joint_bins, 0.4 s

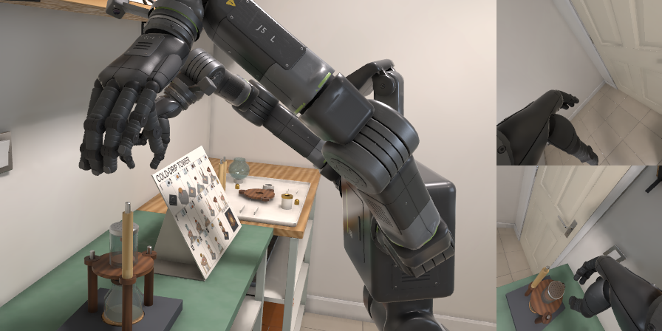R joints 130 10 -89 72 89 -75 48, 564 63 356, 9 5 -100, 94 33 10, 31, tips 15 24 124, 24 70 126, 6 70 125, -10 40 66, -21 39 59. L joints 150 40 -110 51 74 -109 54, 519 481 468, 0 0 -100, -47 -88 0, 96, tips 15 12 123, 21 -106 124, 4 -106 125, -13 -107 122, -28 -104 102. Torso joints 201. Base. Camera 410 1068 597, -6 -97 -23, -100 4 6

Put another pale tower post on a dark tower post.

127 186 128 181 130 127 123 81 128 128 128 128 128 128 128 128 128 128 128 128 128 128 128 128 128 128 128 128 128 128 255 128 128 128 128 128 128 128 128 128 128 128 128 128 128 128 128 128 128 128
